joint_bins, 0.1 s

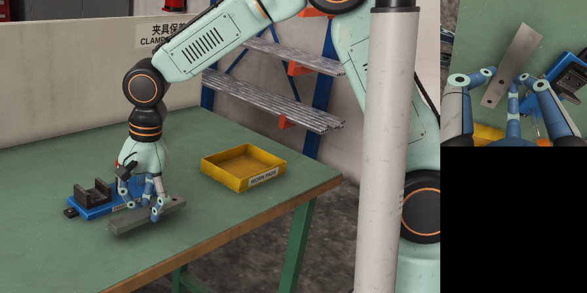R joints -38 17 106 -10 48 40, 354 282 34, 0 0 -100, 100 6 0, 17, tips 0 -40 146, 6 2 146, -4 2 147. Torso joints 145. Base. Camera -306 719 536, 66 -63 -42, -65 -75 11

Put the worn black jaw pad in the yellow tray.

128 129 129 128 126 128 60 128 128 128 128 128 128 128 128 128 128 128 128 128
